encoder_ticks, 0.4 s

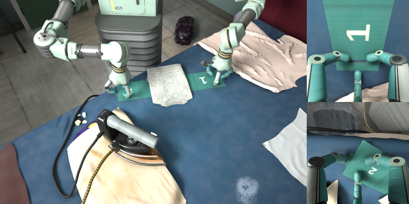R joints 78 12 -91 104 -142 115 129, 425 -3 2, 2 -8 -100, -25 97 -8, 42, tips 0 -34 134, 23 13 131, -23 13 131. L joints 59 91 -77 124 -125 88 -125, 306 448 1, 1 -2 -100, -70 -71 1, 45, tips 0 30 132, 26 -15 132, -28 -16 133. Torso joints 319. Base. Camera 1056 207 780, -60 -6 -80, -8 100 -1
2934,2188,1016,3228,434,3360,3513,42,0,-34,134,23,13,131,-23,13,131,2720,3078,1169,3464,621,3046,623,45,0,30,132,26,-15,132,-28,-16,133,319,0,0,2048

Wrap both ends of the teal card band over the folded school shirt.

2935,2182,1021,3228,435,3361,3518,45,0,-28,131,28,16,133,-28,16,133,2716,3073,1165,3460,624,3036,624,45,0,32,134,30,-16,135,-22,-13,133,319,0,0,2048
